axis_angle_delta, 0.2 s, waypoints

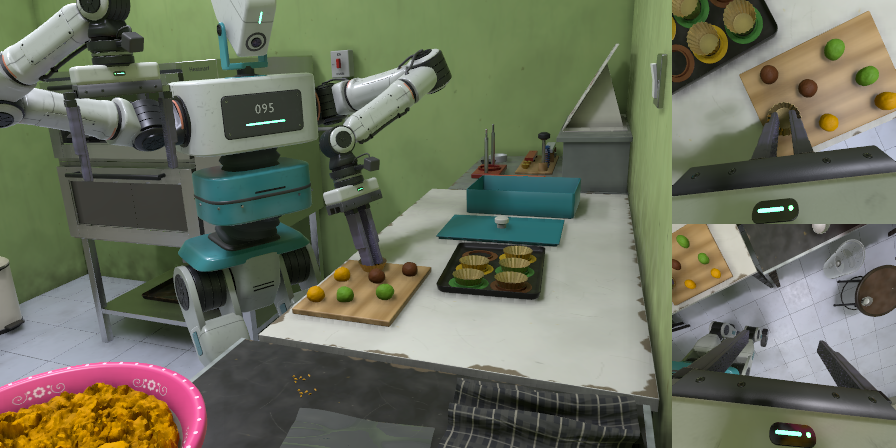R 358 -362 293, 0 0 -100, 0 -100 0, 128. L 425 77 32, 28 8 -96, 26 -97 0, 20. Base. Camera 1327 -592 438, -81 52 -28, 56 83 -7

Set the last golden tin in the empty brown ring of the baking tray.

right position: 0.0 0.0 0.0
left position: 0.0 0.0 0.6; rotation: -0.99 -0.08 0.13 0.1; gripper: 2.0
base: 0.0 0.0 0.0
